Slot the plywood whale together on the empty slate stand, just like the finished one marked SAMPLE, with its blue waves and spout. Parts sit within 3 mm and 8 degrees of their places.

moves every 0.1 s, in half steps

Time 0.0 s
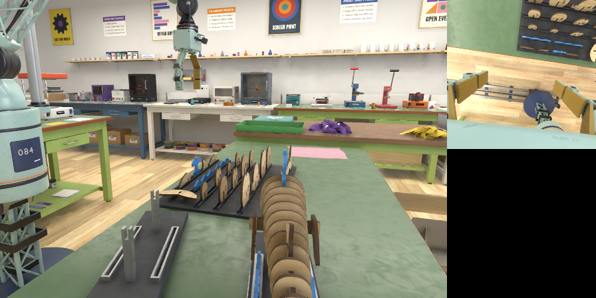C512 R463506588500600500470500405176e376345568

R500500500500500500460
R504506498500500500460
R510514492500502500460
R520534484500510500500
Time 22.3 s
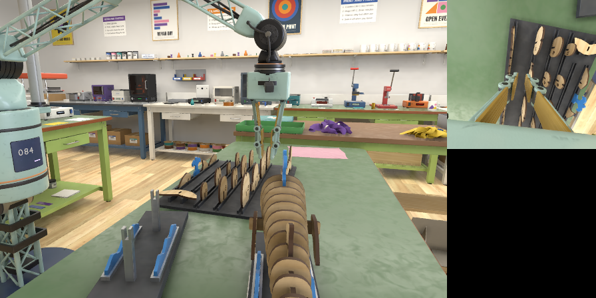C512 R537551486501600505404499529022e430417507

R588516588504504496500
R580528582502504496500
R566538568502502496500
R546544546
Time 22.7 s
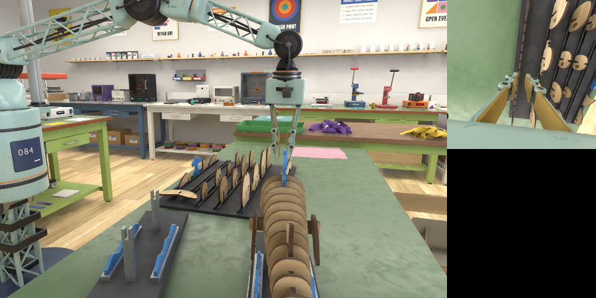C512 R552557502500600506405498531022e439436517

R526548524
R512536510
R506526502
hold
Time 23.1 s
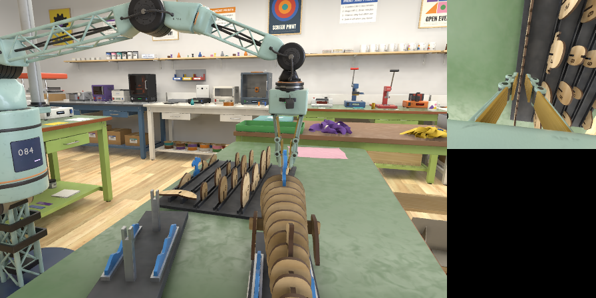C512 R554564504501600506405499531022e442445519

hold
hold
R500500500
R500502500
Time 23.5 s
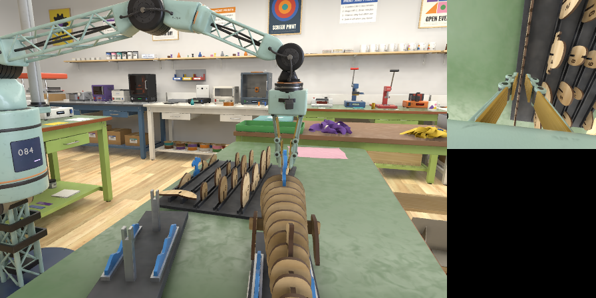C512 R554564504502600507405500531022e442444519

R500508500
R500518500
R500530502
R500534502
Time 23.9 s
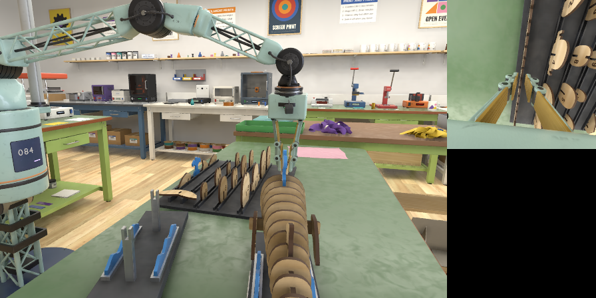C512 R554567504502600507405500531022e442446519

R500536502
R502534502
R502524500
R502512500500500498478
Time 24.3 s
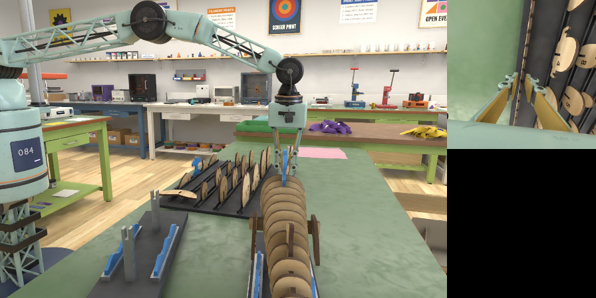C512 R554574504502600507405500531022e443451519

R500504500
hold
hold
hold
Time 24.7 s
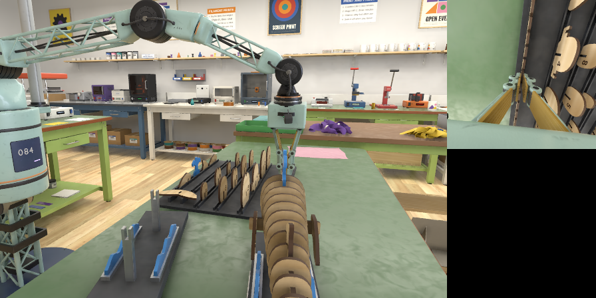C512 R554575504502600507405500531005e443450519

hold
R500496500
R500486500
R500468500
